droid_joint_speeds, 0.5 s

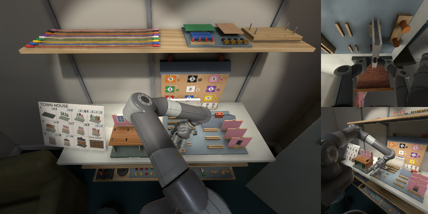R joints -19 75 -62 111 54 117 70, 518 -87 63, 12 58 -81, -96 28 7, 16, tips 0 -21 176, 30 124 157, 0 18 178, -30 124 157. Torso joints 777. Base. Camera 18 132 890, 68 -21 -70, -30 -96 0

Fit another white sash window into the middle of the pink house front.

[0.00, 0.00, 0.00, 0.00, 0.00, 0.00, 0.00, 1.00, 0.000, 0.008, -0.002, 0.000, 0.000, 0.000, 0.000, -0.015, -0.003, 0.000, 0.000, 0.000, 0.000, 0.000, 0.000, 0.000]
